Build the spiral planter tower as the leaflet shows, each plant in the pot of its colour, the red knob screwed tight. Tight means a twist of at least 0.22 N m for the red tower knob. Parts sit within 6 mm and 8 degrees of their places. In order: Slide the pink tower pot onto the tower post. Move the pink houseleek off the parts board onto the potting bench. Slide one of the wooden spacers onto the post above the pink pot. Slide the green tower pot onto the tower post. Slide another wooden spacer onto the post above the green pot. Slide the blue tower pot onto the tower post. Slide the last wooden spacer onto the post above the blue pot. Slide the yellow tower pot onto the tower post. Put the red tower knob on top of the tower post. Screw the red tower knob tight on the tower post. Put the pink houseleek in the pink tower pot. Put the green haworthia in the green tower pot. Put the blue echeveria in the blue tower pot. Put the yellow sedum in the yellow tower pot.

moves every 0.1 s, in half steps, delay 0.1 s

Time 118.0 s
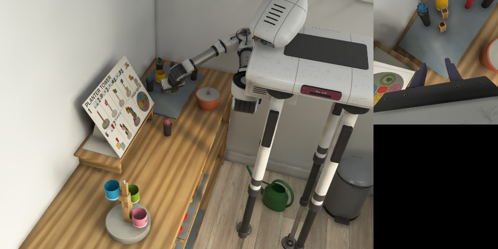C541 R492812676476583550590500543046e585735679

R499534608507486504500
R492536608507488504500
R485536606507488504500e513526504
R478536600507488504500e498528506
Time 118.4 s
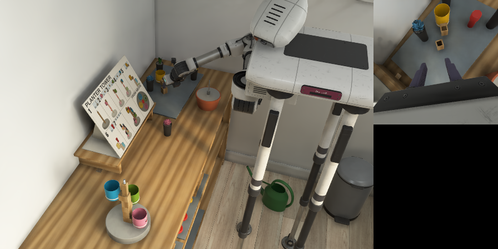C541 R491819699469580552586500551046e594741679

R477530585507490504500e489530507
R477524562505494504500e489528507
R482514538503496503500e488516505
hold
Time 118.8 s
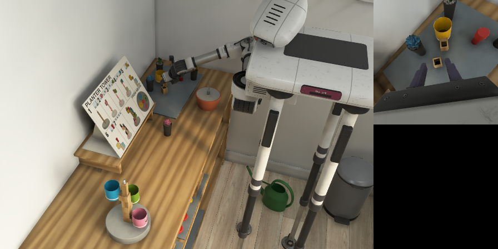C541 R486825715464577553583500556046e593747680

hold
hold
R500500500
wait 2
R493522508
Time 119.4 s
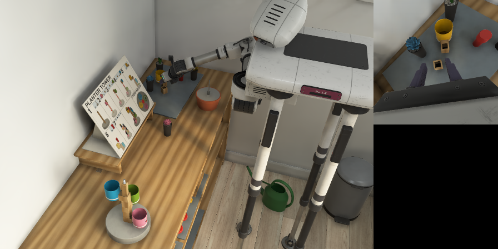C541 R486826716464577553582500557046e592748681

R488544517
R488560517
R490564512
R496558507
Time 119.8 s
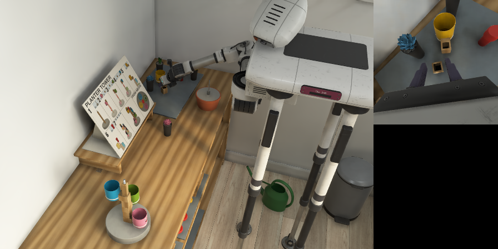C541 R484835718464577553582500557046e589754682

R498546501e493530502
R500526500e496512501
hold
R500500500
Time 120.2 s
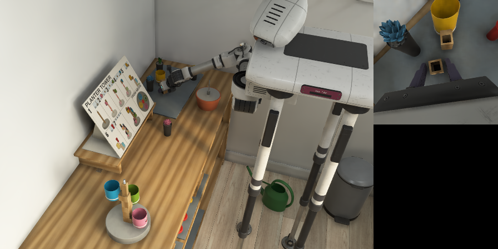C541 R483843719464577553582500557046e587760682

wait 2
R500500500500500500460
R500500500500500500460
R500500500500500500460
hold
R500500500500500500460
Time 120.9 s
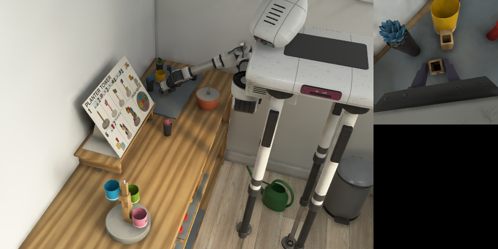C541 R483843719464577553582500557033e587760682

hold
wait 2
R500486500
R501462498
R502440486
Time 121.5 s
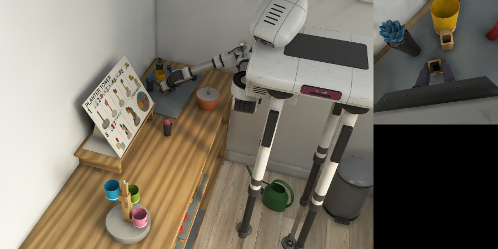C541 R483842719464577553582500557028e587760682

R506428466
R506424445e517444493
R504424426e511440491
R496424415e505444491
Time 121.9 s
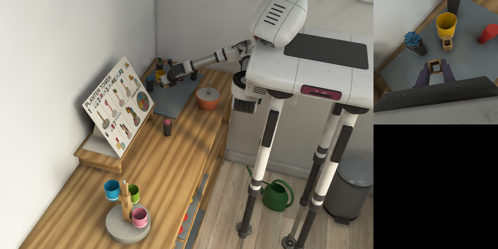C541 R484828713463576553582500557028e591750681

R491426412e492448491
R485426412498496499500e488448490
R481426411498494499500e486448490
R479428410500492500500e482458490
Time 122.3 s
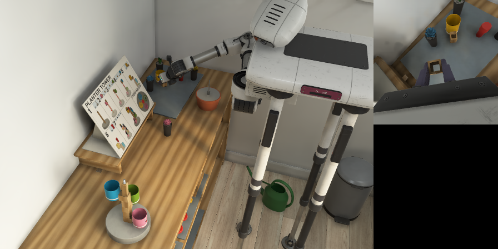C541 R483812694463576553582500558028e590739679

R477428410500490500500e484488499
R475432409500488500500e479494502
R475434409500488500500e469486499
R474436406500488500500e460498502
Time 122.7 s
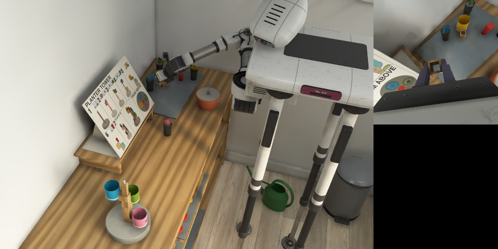C541 R480797675459577550577500563028e587734678

R474438405500488500500e453500503
R475444403500488500500
R478446399500490500500e437486496
R479450396500490500500e428500497
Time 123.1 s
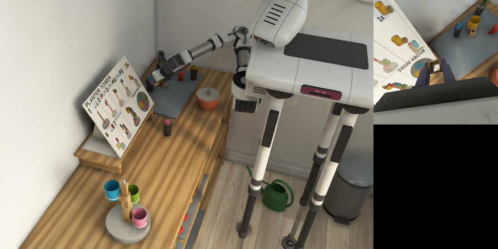C541 R475784655455576546572500570028e577731678

R479454396500488500500e424492490
R482458394500488500500
R485460391498490499500
R487464390498490499500
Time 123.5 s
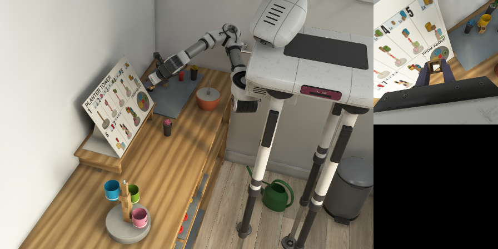C541 R472774633451576542566500575028e562729675

R487468390500488500500e405494467
R490472388500488500500e400502464
R490474386500488500500
R491476384500488500500
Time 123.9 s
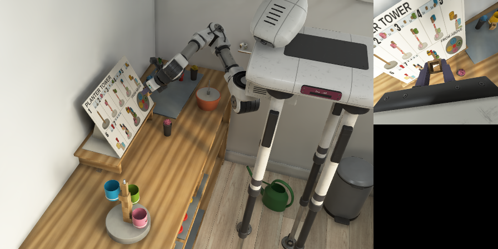C541 R470767610448577538560500580028e543725667

R493478385500488500500
R491480384500488500500
R491480384500488500500
R491480384500488500500e422494418
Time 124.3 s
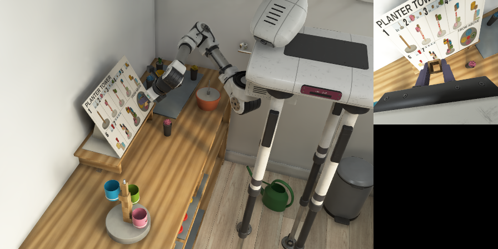C541 R469763585445576534553500585028e527718653

R491482384498488499500e418514417
R488484386498488499500e430506412
R487484385499490502500e445490406
R487484383499488502500
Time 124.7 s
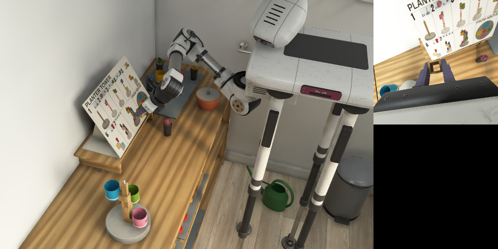C541 R468759561443577529545500589028e511717634

R485486383500488500500
R482490386500488500500
R480492385499488502500
R478494385499488502500
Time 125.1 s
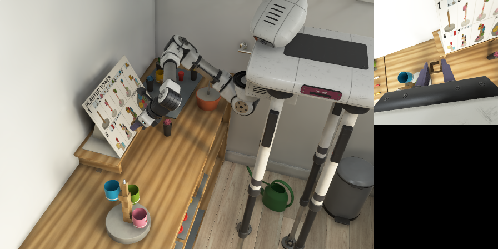C541 R465756537441577525539499592028e504714613

R476498384499488502500
R474504386500488500500
R473512388498490499500
R470522391
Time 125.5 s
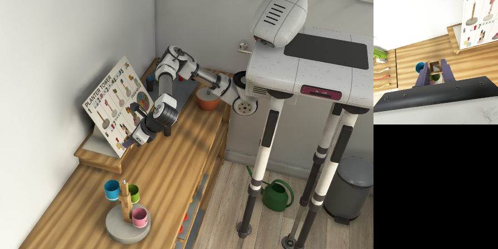C541 R461755512439577520531499595028e500715591

R469532395499496502500
R471546402
R475558411
R478560429
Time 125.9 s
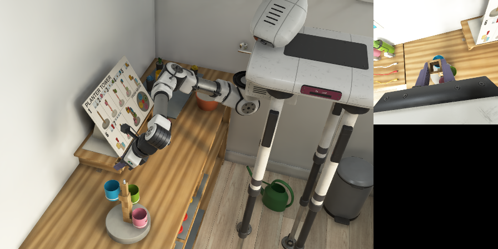C541 R456762490439577519528499596028e500722570

R483550451
R489534474
R495516490
hold
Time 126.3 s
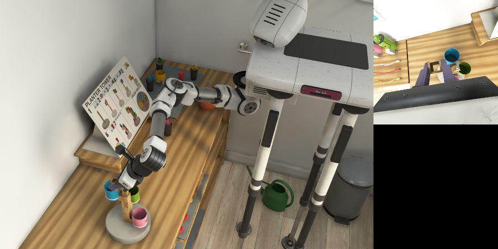C541 R453772479438576518528500596028e501729558

hold
hold
hold
R507500519
R516500538
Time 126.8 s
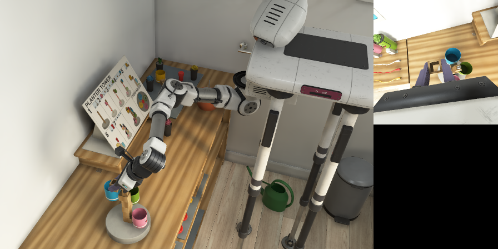C541 R453772478438577518528500596028e501729558

R522500553
R525502556
R522508546
R513514533
